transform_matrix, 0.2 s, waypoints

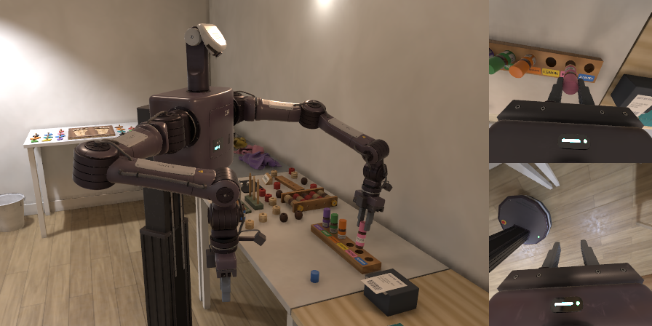R 334 -390 190, 0 0 -100, 52 -85 0, 40. L 586 244 136, -9 -10 -99, 75 -66 0, 27. Base. Camera 738 -1199 809, -38 88 -30, 92 40 0
right matrix: 0.854 0.520 -0.002 0.334 0.520 -0.854 0.001 -0.390 -0.001 -0.002 -1.000 0.190; gripper: 0.040
left matrix: 0.653 0.751 -0.094 0.586 0.744 -0.660 -0.104 0.244 -0.140 -0.002 -0.990 0.136; gripper: 0.027
base: 0.000 0.000 0.000

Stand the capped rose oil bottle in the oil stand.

right matrix: 0.854 0.520 -0.002 0.334 0.520 -0.854 0.000 -0.390 -0.002 -0.002 -1.000 0.190
left matrix: 0.654 0.750 -0.094 0.585 0.743 -0.661 -0.104 0.245 -0.140 -0.002 -0.990 0.127; gripper: 0.000
